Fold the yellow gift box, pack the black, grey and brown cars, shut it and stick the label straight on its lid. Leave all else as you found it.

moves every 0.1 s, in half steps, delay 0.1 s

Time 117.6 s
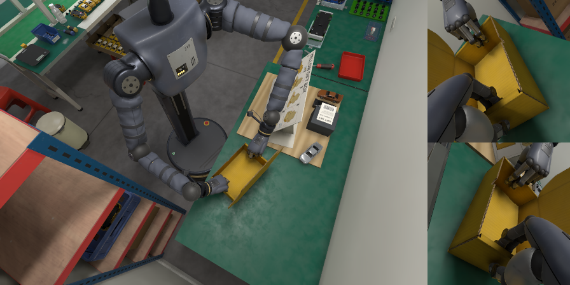C566 R493743301518598488580493559004t514538622i523556624m505558625r489543556l478542551e405705333 L536744343508599486565506576004t516463622i524444625m507443625r490457556l478458551e568641420

R470504509489524495500 L494506475491516494500
R471504508491522494500 L495506476494516495500
R477504506492518496500 L495506479495512496500
R483504504494514499500i499493498 L496506483495508496500
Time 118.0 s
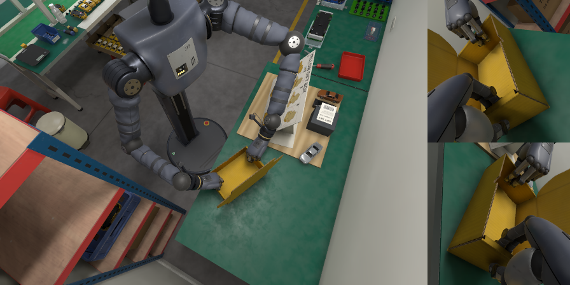C566 R486743303519596478589493545004t514538622i523556624m506559625r489543556l478542551e394707343 L535744338510597480574507567004t516462622i524444625m506442625r490457556l478458551e568647421

R492504503497508500500 L497506490496506498500
hold
L499506496500500500500
hold
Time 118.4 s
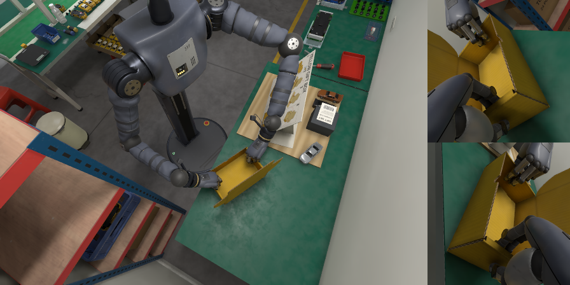C566 R485744303518595475591493541004t514538622i523556625m506559625r489543556l478542551e392707346 L535744337510597477576507564004t516462622i524444625m506442625r490457556l478458551e567650421

L500500497t503481493m499512494
hold
L499502498
L499502498
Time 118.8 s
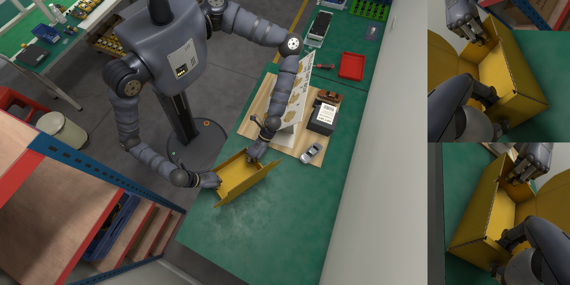C566 R485744303518595476591493541004t514538622i523556625m506559625r489543556l478542551e392707346 L535744337510597478576507565004t516462623i524444625m506442625r490457556l478458551e567649421

L500500500
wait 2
Rt506518493m500488494
Rt505517493m500489494 Lt503482492
R498502501t502508498i499497499m500495498 L499502498t502491497i499502499m499506497
Rt499500500i500501500m499500500 L498504497t500501500i500499500m500499500
Rt500498500i500502500m499502500 L498506497t500502500i500498500m500498500
Rt500498500i500503500m499503500 Lt500502500i500497500m500497500
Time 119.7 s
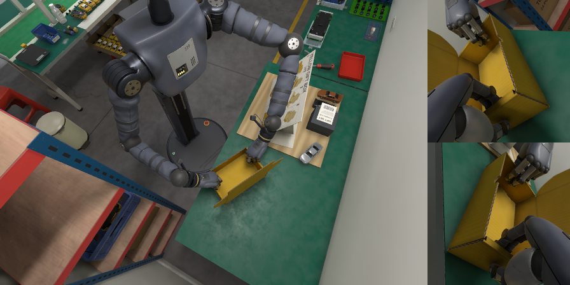C566 R485743303518595475591494541007t513536623i523557625m506560626r489543556l478542551e392707346 L535744337510597478576507565007t515464623i524443625m506441625r490457556l478458551e567649421

Rt501497500i500504500m500504500 Lt500503500i500496500m500496500
Rt501493501i500508501m500506500r500499502l500499502 L499500498t500509500i500490500m500491500r500502502l500501502
Rt501493501m501505500r500499503l501498503 Lt500520501i500483501m500484500r500503504
Rt501494501i500505500r500498507l501498506 Lt500526501i500478501m500480500r500503504l501502505
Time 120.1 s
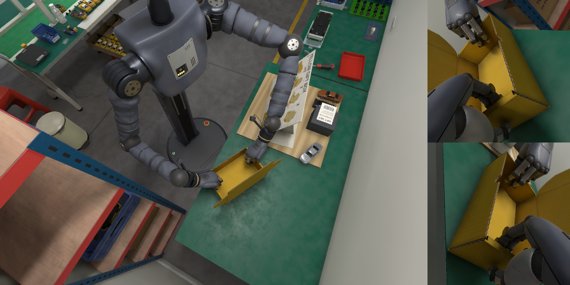C566 R485744303518595475591494541018t514531623i523563625m505565625r490542557l478541552e391707347 L535744336510597478576507565021t515470623i524435625m506434625r490458557l478459552e567650421

Ri500503500r500500505l500499503 Lt500528501i500474500m500475500r500501506l500501504
Rr500500503l500500502 Li500480499m500480499l500500503
Rr500500502l500500502 Li500488499l500500502
Rr500500502 Lm500495500r500500503l500500502
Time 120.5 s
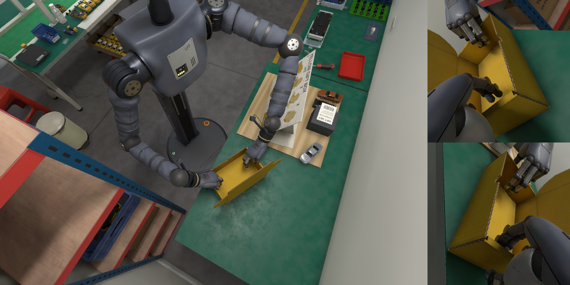C566 R485744303518595475591494541025t515527624i523567625m506567625r490541562l478540556e391707347 L535744336510597478576507565075t515499625i524409626m506409626r490460563l478460556e567650420

Lt500501500r500500503
Rr500500502l501500502 Lr500500503
R500498500 L500500500r500500503l501501501
L500498500l501501501
R500494500r500499501 L500494500r499499502
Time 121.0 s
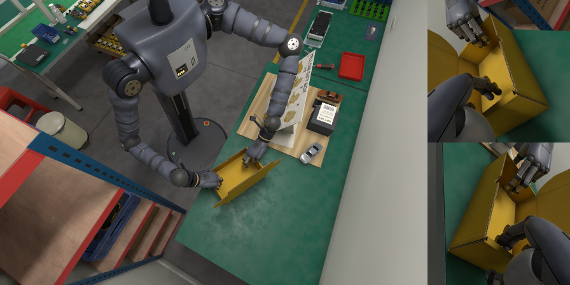C566 R485743304518595475591494541025t515527624i523567625m506567625r490541565l479539559e391707347 L535744336510597477576507565083t515502624i524404625m506403625r490460567l479460559e567649421

R500490500 L500486500
R500488500 L500476500500498500500r500500499
R500486500 L500466500
R500484500 L500454500498498501500
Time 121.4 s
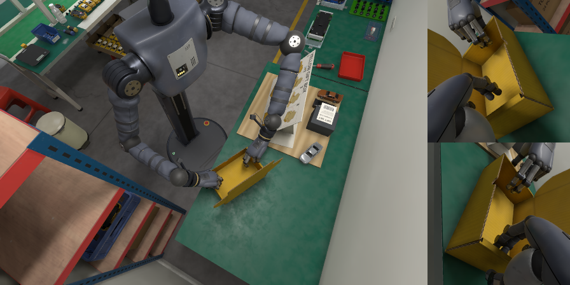C566 R485741303518595475591494541025t515527624i523567625m506567625r490540566l479539559e391707346 L535740336510597478575507565083t515502624i524404625m506403625r490460567l479461559e568646420

R500482500 L500444500498496501500r500500499
R500482500 L501440504494488499500
R500480500 L503438508489478498500
R500478500 L504442512484472499500
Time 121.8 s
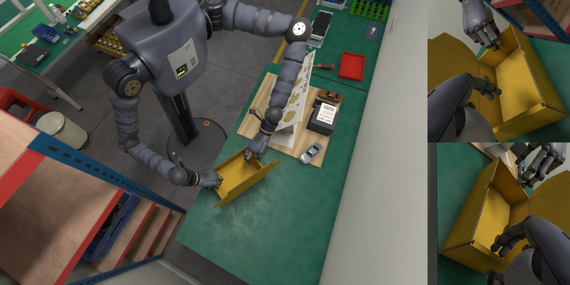C566 R485737303518595475591494541025t515527624i523567625m506567625r490540566l479540559e391707345 L535728337512596475571509570083t515502624i524404625m506403625r490460566l479461559e569633420

R498476501 L505448514482470498500
R498478501 L510454515482470498500e491440504
R498478501500502500500 L514456512482470498500e504474522
R496482505502504499500 L519458513482470498500e507482527
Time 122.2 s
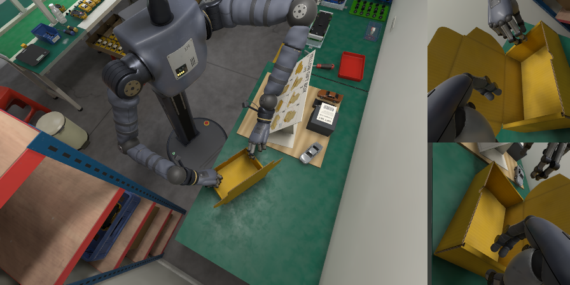C566 R485733303518595475591493541025t515527624i523567625m506567625r490540566l479540559e391706343 L537716339519592465553520582083t515502624i524404625m506403625r490460566l479461559e566615418

R493486510500506497500 L521458512483470497500e505482524
R489490513500508497500 L523456511484468499500e507488527
R487490512502508496500 L523452508487468499500e511498536
R488490511502508496500 L529452506490468503500e513502542
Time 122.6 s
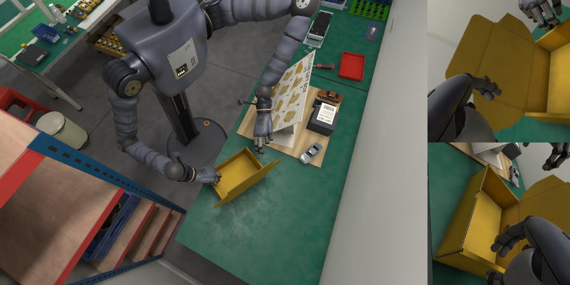C566 R483729305519595475593491536025t515527624i523567625m506567625r490540566l479540559e389706345 L543706342529587460532530590083t515502624i524404625m506403625r490460566l479461559e568611425

R489490513500508497500 L535452504492466506500e512502541
R489490513499508496500 L541448503495466506500e509500540
R485492513502508496500 L544448500499466508500e507496537
R482492513502508496500 L548450498503466510500e504490534
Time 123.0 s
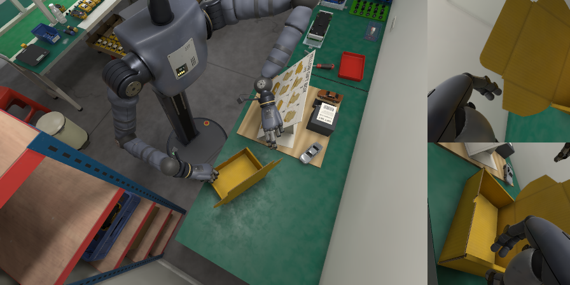C566 R481727308520595474594489531025t515527624i523567625m506567625r490540566l479540559e386706350 L550696343535586463510535593083t515502624i524404625m506403625r490460566l479461559e571611434

R482492513501508494500 L551450496504468512500e501490526
R480494514502508496500 L553452494505468514500e501490522
R480494514502508496500 L555454495508468514500e500492517
R482494513499508496500 L558458495509470516500e499492513
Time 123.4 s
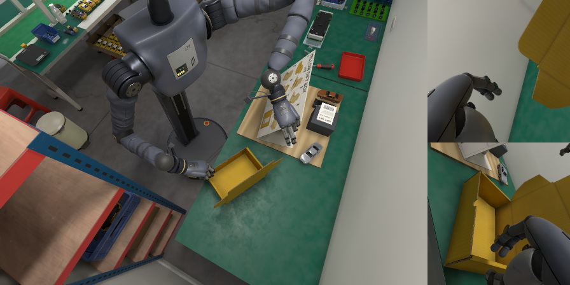C566 R476725311522594475596485524025t515527624i523567625m506567625r490540566l479540559e382706356 L563684342534591476480532593083t515502624i524404625m506404625r490460566l479461559e571609440

R482494513499508496500 L559460497510472517500e493480505
R484496512502508496500 L559464497512474521500e489470495
R484496512503508498500 L562470497515474521500e494486492
R485496510500508497500 L564482501517478520500e500500493
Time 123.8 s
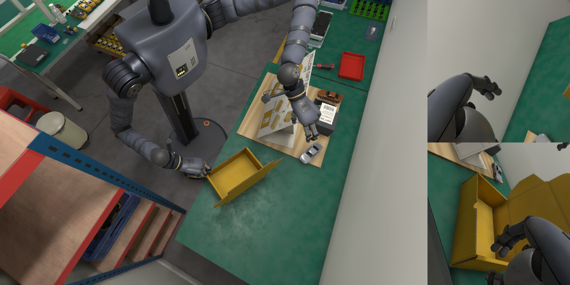C566 R472724314523594474597481518025t515527624i523567625m506567625r490540566l479540559e378706363 L576676342525597491457519588083t515502624i524404625m506404625r490460566l479461559e570605442

R485498510500508497500 L566500507519482523500
R485496510500506497500 L568516513520490528500
R484498512500506497500 L569534514518498529500
R489498508499506498500 L575536508515496528500
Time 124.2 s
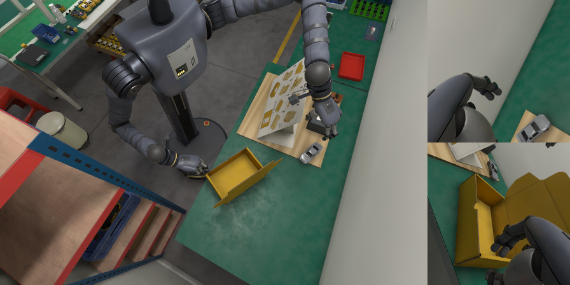C566 R469723316524593473597479513025t515527624i523567625m506567625r490540566l479540559e375704369 L590677344506600508446497584083t515502624i524404625m506404625r490460566l479461559e570606439

L584522501513490528500
R500500500 L580506495510482525500
L567494491508476521500
L544490493505480514500
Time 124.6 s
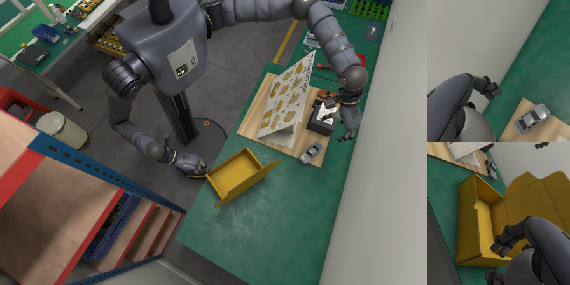C566 R468723317524593472597479511025t515527624i523567625m506567625r490540566l479540559e374704372 L606681344484597517441477577083t515502624i524404625m506404625r490460566l479461559e571616431

L518494497501490504500
hold
hold
hold
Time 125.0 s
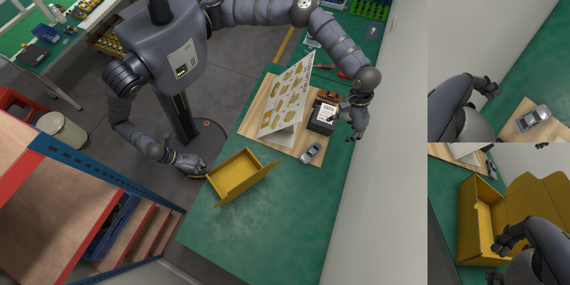C566 R468723317524593472597479511025t515527624i523567625m506567625r490540566l479540559e374704372 L610680343478596516437473573083t515502624i524404625m506404625r490460566l479461559e570619425

hold
hold
L500496503
hold
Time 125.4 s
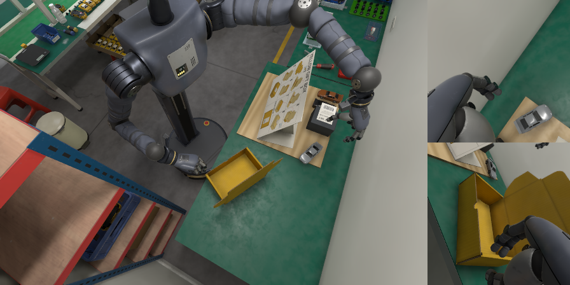C566 R468723317524593472597479511025t515527624i523567625m506567625r490540566l479540559e374704372 L610680343479596516437474573083t515502624i524404625m506404625r490460566l479461559e570618425

hold
hold
R499500498
hold
R498500501 L500498503
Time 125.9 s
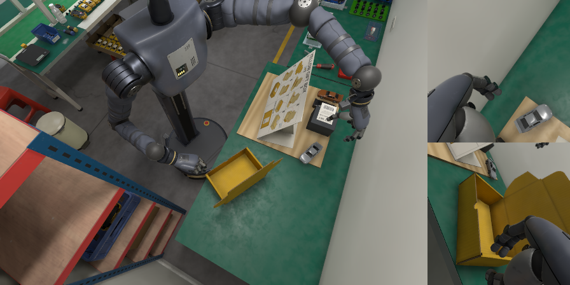C566 R468723317524593472597479511025t515527624i523567625m506567625r490540566l479540559e374704372 L610680344479596516437474573083t515502624i524404625m506404625r490460566l479461559e570618425

R498500501 B500500498
R497500500e503502505 L502500503 B500500497
R496500498502502499500 L502500503 B500500496
R497500500 L502500506500498500500 B500500495
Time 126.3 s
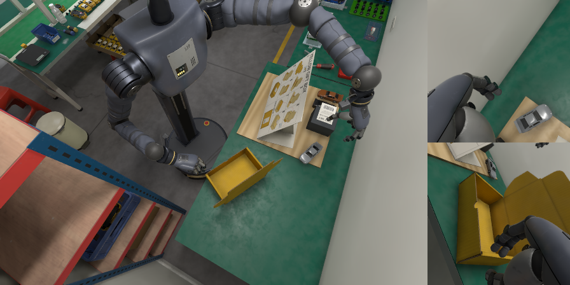C566 R467723317523593472597479511025t515527624i523567625m506567625r490540566l479540559e374704373 L610679344479596516437474573083t515502624i524404625m506404625r490460566l479461559e570618425

R496500501 L504500509 B500500493
L505500511500498500500 B500500492
R494500499 L505500514500498500500 B500500491
L508498519500496500500e504490512 B500500491
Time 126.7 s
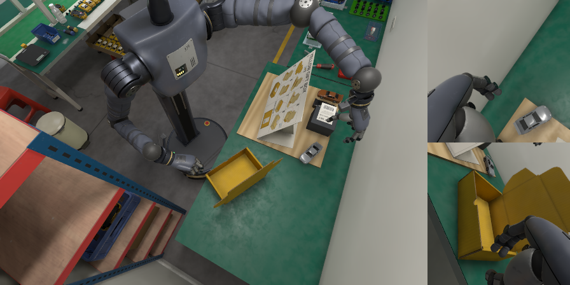C566 R465723317523593472597478508025t515527624i523567625m506567625r490540566l479540559e372704375 L609680342479596517438474574083t515502624i524404625m506404625r490460566l479461559e570618424

R497498500500502500500 L511498522500496500500 B500500490
R497498500 L510500525500496500500 B500500488
R497500500 L511502526500496500500 B500500487
R496500498 L513500528500496500500 B500500487
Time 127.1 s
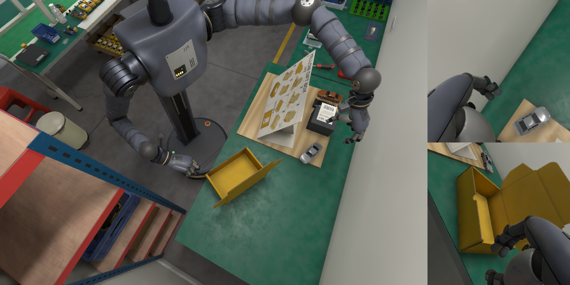C566 R461723316522593471597478504025t515527624i523567625m506567625r490540566l479540559e370703378 L609679341479596517438474574083t515502624i524404625m506404625r490460566l479461559e572617424

L514498530500494500500 B500500486
R497500500500502500500 L516498533500494500500 B500500484
R496500501 L514500534500494500500 B500500484
L517500537500494500500 B500500483
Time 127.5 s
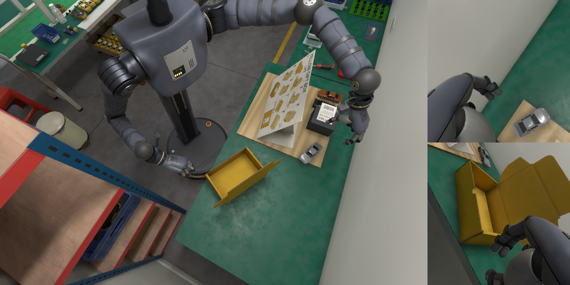C566 R455723315520593470598478499025t515527624i523567625m506567625r490540566l479540559e368703381 L608679340479596516438474574083t515502624i524404625m506404625r490460566l479461559e573616424

R498500501 L519500540500494500500 B500500482
R497500500 L519500540501494502500e505492531 B500500481
R497500500 L520500542501492502500 B500500481
R497500500500502500500 L520500545500492500500 B500500480
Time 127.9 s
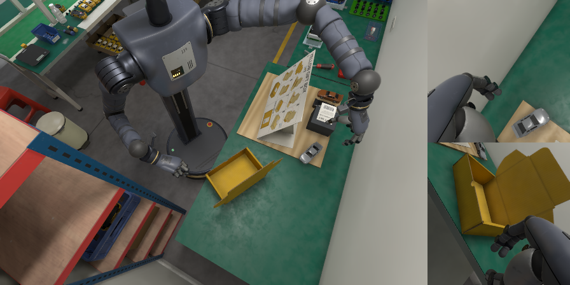C566 R448723314519593469597478493025t515527624i523567625m506567625r490540566l479540559e365703386 L608680340479596517439474575083t515502624i524404625m506404625r490460566l479461559e575615424

L522500548500492500500 B500500480
R498500501 L523498550500492500500 B500500479
R498500501 L523500550502492499500 B500500478
R496500501 L523500550502492499500 B500500477
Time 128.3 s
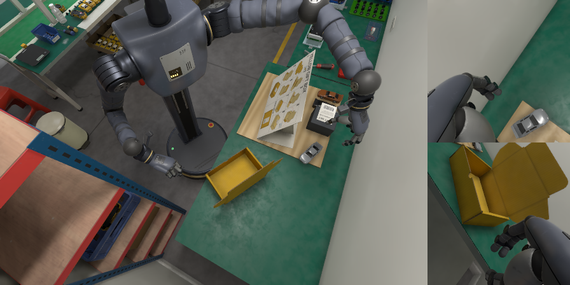C566 R441723314516593468597478486025t515527624i523567625m506567625r490540566l479540559e363703391 L608679339479596517439474575083t515502624i524404625m506404625r490460566l479461559e577615425

L524500551500492500500 B500500477
L524500554500490500500e505498545 B500500477
L526500557500490500500e504496546 B500500477
L526500557500492500500 B500500477
